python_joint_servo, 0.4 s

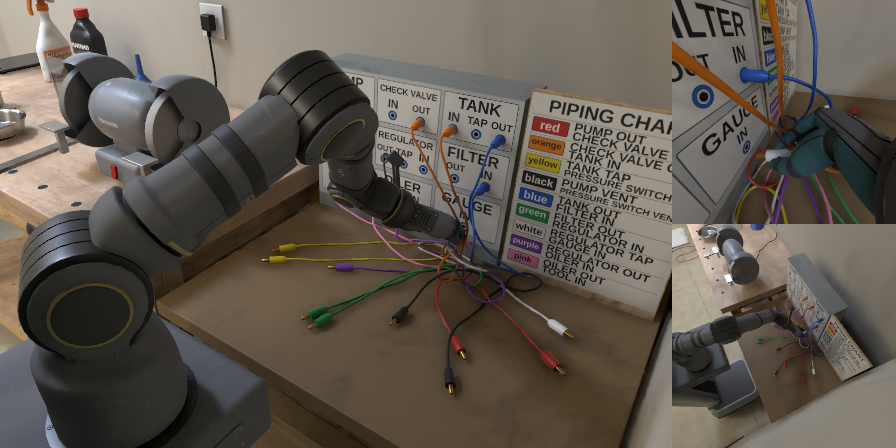R joints 28 58 39 94 65 -62 6, 629 -105 62, 72 -6 -70, -8 -100 0, 2, tips 9 28 105, 16 48 105, 6 38 52. Torso joints 543. Base. Camera -118 -407 550, 69 51 -51, 59 -81 -1
arm.servo_j([0.496, 1.005, 0.677, 1.633, 1.131, -1.088, 0.100])
arm.gripper.move(0.002)
arm.move_thumb(0.009, 0.028, 0.105)
arm.move_index(0.016, 0.048, 0.105)
arm.move_middle(0.006, 0.038, 0.052)
torso.move(0.543)
base.move(0.000, 0.000, 0.000)

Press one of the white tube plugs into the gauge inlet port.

arm.servo_j([0.406, 1.093, 0.644, 1.550, 1.089, -1.243, 0.334])
arm.gripper.move(0.000)
arm.move_thumb(0.014, 0.051, 0.096)
arm.move_index(0.017, 0.028, 0.096)
